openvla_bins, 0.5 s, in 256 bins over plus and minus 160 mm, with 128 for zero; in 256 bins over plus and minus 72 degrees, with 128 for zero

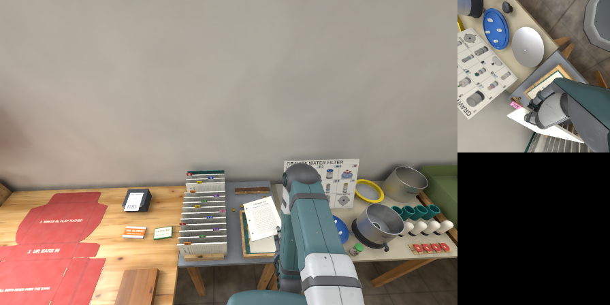R 215 337 869, -4 -77 64, 12 63 76, 2, tips 14 37 124, 21 53 125, 4 56 125. Base. Camera 1028, 0 -72 -70

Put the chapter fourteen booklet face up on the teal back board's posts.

124 140 133 128 127 127 0 129 129 127 128 128 128 128 127 128 128 128 128
